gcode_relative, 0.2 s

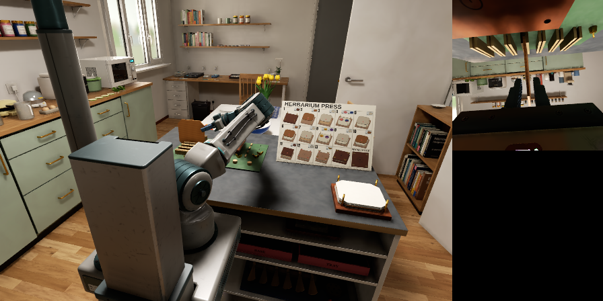R 715 193 117, 1 91 -42, -100 1 0, 20. Base. Camera -451 -258 560, 87 25 -42, 27 -96 -1

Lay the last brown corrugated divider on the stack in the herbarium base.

G91 G1 X-0.2 Y0.3 Z0.4 A0.0 B0.0 C0.0 S0.0
